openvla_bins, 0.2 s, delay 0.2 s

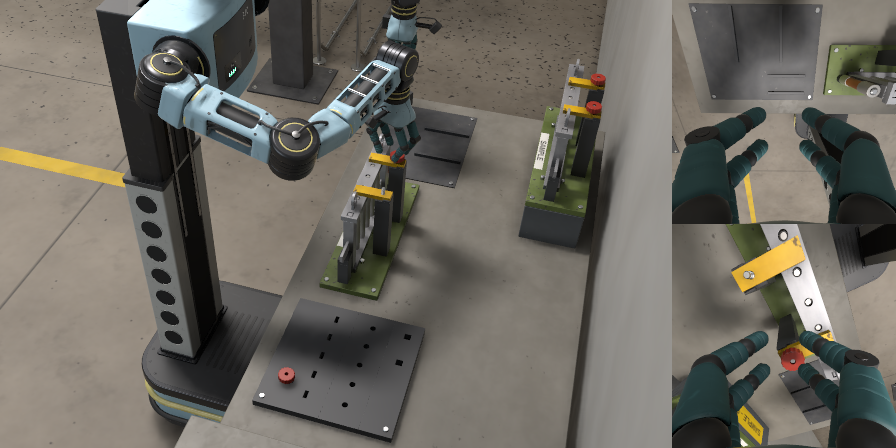R 124 -166 1773, 1 73 68, -74 -46 50, 28, tips 19 -22 131, 19 22 131, -19 22 131, -19 -22 132. L 157 -392 1976, -1 73 68, -31 65 -70, 33, tips 19 24 131, 19 -25 131, -19 -24 131, -19 24 131. Base. Camera 1319, 0 -73 -68

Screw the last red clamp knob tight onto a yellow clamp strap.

111 156 106 127 83 86 64 128 128 128 128 128 128 128 128 128 128 128 128 128 128 128 128 128 128 74 128 128 128 128 128 128 128 128 128 128 128 128 128 128 128
